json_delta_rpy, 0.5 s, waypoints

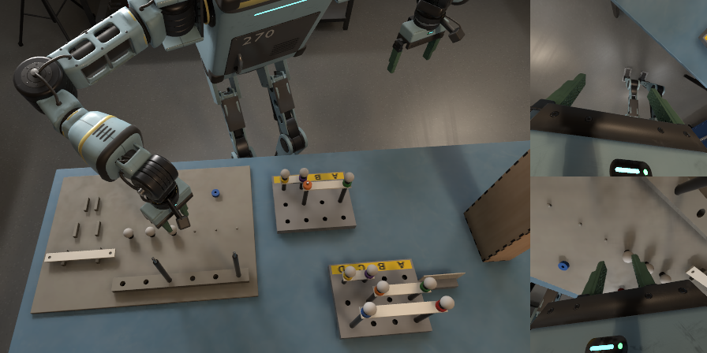R 426 -432 75, -1 1 -100, 41 -91 -1, 45. L 332 300 229, 0 0 -100, 0 -100 0, 110. Base. Camera 881 -406 923, -47 23 -85, 44 90 0

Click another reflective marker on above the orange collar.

{"right": {"position": {"x": -3.8, "y": -16.1, "z": -5.6}, "rotation": {"roll": 0.3, "pitch": -0.2, "yaw": 0.1}}, "left": {"rotation": {"roll": 0.1, "pitch": 0.1, "yaw": 0.0}}, "base": {"forward": 0.3, "left": -0.5, "turn_left": 0.0}}
